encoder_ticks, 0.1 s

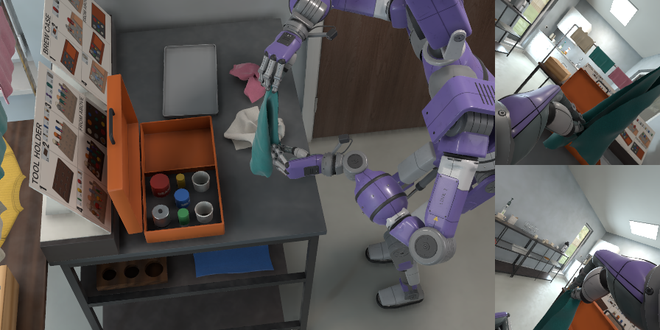R joints 99 40 -51 120 62 -55 28, 507 22 1212, 37 45 -82, 52 63 58, 0, tips 13 40 125, 22 49 125, 4 50 126, -12 47 122. L joints 46 47 -57 128 150 50 -21, 499 53 995, 57 -80 -17, -82 -58 0, 0, tips 14 -43 124, 22 -48 125, 7 -48 126, -12 -47 122. Torso joints 446. Base. Camera 688 1182 2507, -6 -58 -81, -99 12 -2
3173,2498,1468,3411,2759,1421,2366,0,13,40,125,22,49,125,4,50,126,-12,47,122,2573,2583,1405,3509,3750,2611,1806,0,14,-43,124,22,-48,125,7,-48,126,-12,-47,122,446,0,0,2048

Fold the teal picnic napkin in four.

3173,2498,1468,3412,2758,1421,2367,0,19,71,110,19,31,116,5,41,121,-12,47,122,2573,2583,1405,3510,3750,2612,1805,0,18,-71,110,19,-32,118,5,-39,121,-12,-47,122,446,0,0,2048
